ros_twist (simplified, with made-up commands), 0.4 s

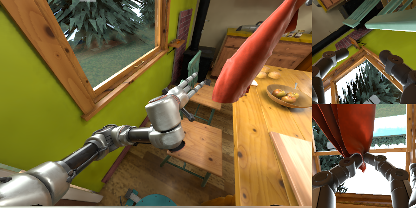R 529 -396 1335, 55 75 -37, -81 59 0, 0, tips 0 -11 144, 23 78 145, 0 6 147, -23 78 145. L 499 -110 1011, 82 -40 -42, -7 65 -75, 44, tips 0 32 145, 23 -101 131, 0 -30 146, -23 -101 131. Base. Head 0 45. Camera 131 0 1315, 71 0 -71, 0 -100 0

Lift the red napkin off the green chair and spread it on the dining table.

right_twist: {linear: {x: 0.000, y: 0.000, z: 0.000}, angular: {x: 0.00, y: 0.00, z: 0.00}}
right_gripper: {position: 0.000}
right_thumb: {thumb_x: 0.000, thumb_y: 0.000, thumb_z: 0.000}
right_index: {index_x: 0.000, index_y: 0.000, index_z: 0.000}
right_middle: {middle_x: 0.000, middle_y: 0.000, middle_z: 0.000}
right_ring: {ring_x: 0.000, ring_y: 0.000, ring_z: 0.000}
left_twist: {linear: {x: 0.000, y: 0.000, z: 0.000}, angular: {x: 0.00, y: 0.00, z: 0.00}}
left_gripper: {position: 0.044}
left_thumb: {thumb_x: 0.000, thumb_y: 0.000, thumb_z: 0.000}
left_index: {index_x: 0.000, index_y: 0.000, index_z: 0.000}
left_middle: {middle_x: 0.000, middle_y: 0.000, middle_z: 0.000}
left_ring: {ring_x: 0.000, ring_y: 0.000, ring_z: 0.000}
cmd_vel: {linear: {x: 0.000, y: 0.000}, angular: {z: 0.000}}
head: {pan: 0.00, tilt: 0.00}
